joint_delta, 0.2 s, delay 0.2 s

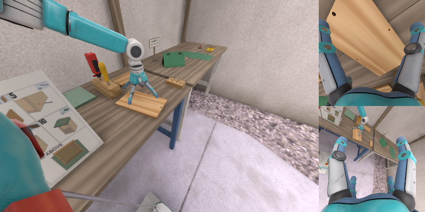R joints 37 66 17 104 -59 92 -111, 398 -327 1435, 27 85 -46, 94 -34 -6, 126, tips 0 -73 123, 72 0 123, 0 72 123, -72 0 123. L joints 47 58 -71 79 75 -64 43, 462 393 915, 0 0 -100, -98 -19 0, 126, tips 0 91 111, 96 0 108, 0 -92 112, -97 0 107. Torso joints 644. Base. Head 35 42. Camera 144 48 1244, 61 43 -67, 57 -82 0

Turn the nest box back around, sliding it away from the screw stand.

Rt500500500r500500500 L481456495437486529479500t500500500i502500499m500501500r500500500 B500500500 E500500
